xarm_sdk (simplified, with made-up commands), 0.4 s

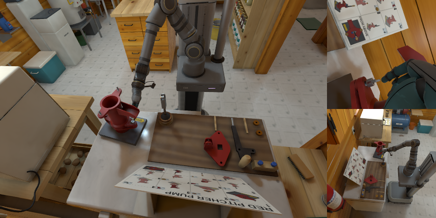R 425 -295 119, 39 -33 -86, 92 16 36, 51, tips 13 -4 105, 13 83 105, 5 36 63. Base. Camera 880 -30 722, -61 -15 -78, -13 99 -9
arm.set_servo_cartesian([424.7, -294.6, 118.7, 157.2, 21.3, 91.0])
arm.set_gripper_position(538)
arm.move_thumb(12.7, -4.2, 104.6)
arm.move_index(12.9, 82.5, 105.5)
arm.move_middle(5.0, 36.4, 62.5)
base.move(0.0, 0.0, 0.0)

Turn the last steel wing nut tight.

arm.set_servo_cartesian([440.6, -283.4, 105.9, 157.1, 21.3, 91.5])
arm.set_gripper_position(539)
arm.move_thumb(12.8, -4.4, 104.3)
arm.move_index(13.1, 82.4, 105.8)
arm.move_middle(4.7, 36.1, 62.1)
